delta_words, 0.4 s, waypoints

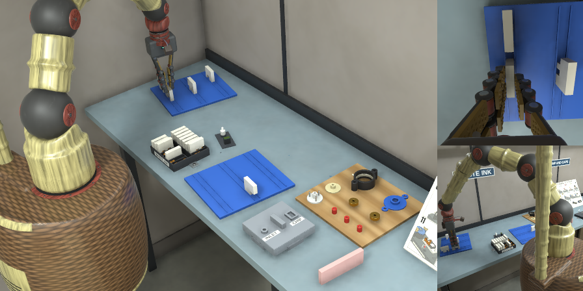R -278 1109 1978, 0 100 1, 91 0 42, 13. Base. Camera 1171, -5 57 82, 100 9 0

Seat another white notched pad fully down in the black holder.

R right 2 up 47 near 9 cw 4 close 5 B500500500
